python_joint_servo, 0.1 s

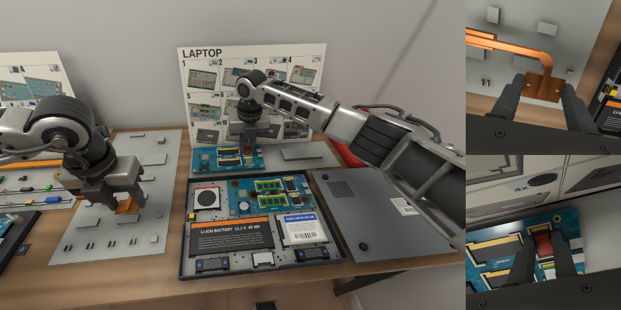R joints 71 16 -73 64 69 -93 46, 544 -95 31, 0 0 -100, -1 -100 0, 21. L joints 85 57 -91 127 -95 88 -110, 345 199 84, 0 0 -100, 1 -100 0, 48. Torso joints 367. Base. Head -6 46. Camera 120 -8 442, 69 -7 -72, -10 -100 0
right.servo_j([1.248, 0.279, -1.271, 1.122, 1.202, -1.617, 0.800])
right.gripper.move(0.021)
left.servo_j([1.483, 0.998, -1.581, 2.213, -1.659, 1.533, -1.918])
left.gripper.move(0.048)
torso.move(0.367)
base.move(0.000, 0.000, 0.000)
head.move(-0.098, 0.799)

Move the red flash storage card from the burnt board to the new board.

right.servo_j([1.247, 0.280, -1.272, 1.124, 1.201, -1.616, 0.801])
right.gripper.move(0.036)
left.servo_j([1.484, 0.997, -1.581, 2.214, -1.659, 1.534, -1.917])
left.gripper.move(0.042)
head.move(-0.097, 0.798)
